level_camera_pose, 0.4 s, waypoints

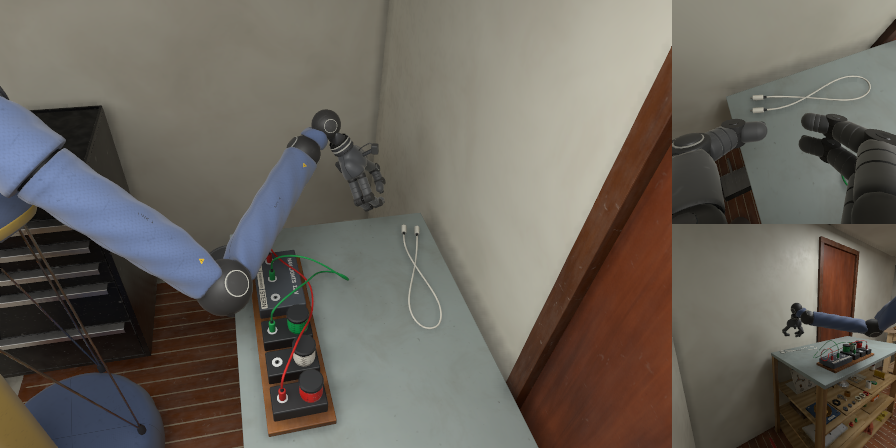R 149 879 1085, 59 80 -14, -24 1 -97, 38, tips 0 -31 159, 15 29 160, -15 30 160. Base. Camera 1056, 2 67 74, 100 -3 0
R537720521559580486476501403038t500500500i500500500m500500500 B500500500

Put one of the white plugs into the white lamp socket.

R545732521527594479438500421038
